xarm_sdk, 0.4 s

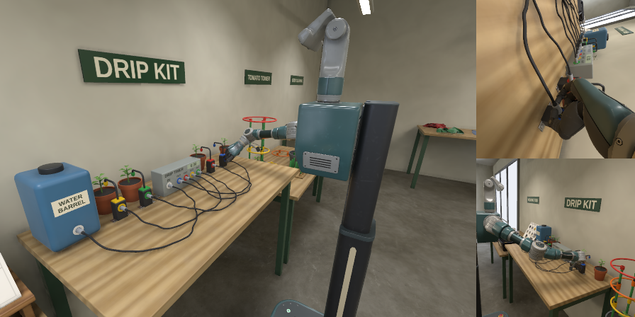R 672 -366 38, 59 3 -81, -6 100 -1, 3, tips 18 34 106, 19 58 107, 7 45 63, -10 43 56, -22 42 51. Base. Camera -80 774 513, 48 -82 -31, -86 -52 2
arm.set_servo_cartesian([671.6, -365.9, 38.3, -179.4, 36.0, -176.2])
arm.set_gripper_position(23)
arm.move_thumb(18.1, 34.1, 105.8)
arm.move_index(18.7, 58.5, 107.4)
arm.move_middle(6.6, 44.8, 62.7)
arm.move_ring(-10.3, 43.3, 55.7)
arm.move_little(-21.8, 42.3, 50.7)
base.move(0.0, 0.0, 0.0)

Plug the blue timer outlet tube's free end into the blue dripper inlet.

arm.set_servo_cartesian([677.0, -366.0, 42.3, -179.3, 36.0, -176.2])
arm.set_gripper_position(4)
arm.move_thumb(19.0, 42.5, 102.0)
arm.move_index(20.7, 48.5, 101.4)
arm.move_middle(6.6, 44.8, 62.8)
arm.move_ring(-10.5, 42.7, 55.5)
arm.move_little(-21.3, 42.3, 51.1)
base.move(0.1, 0.1, 0.0)
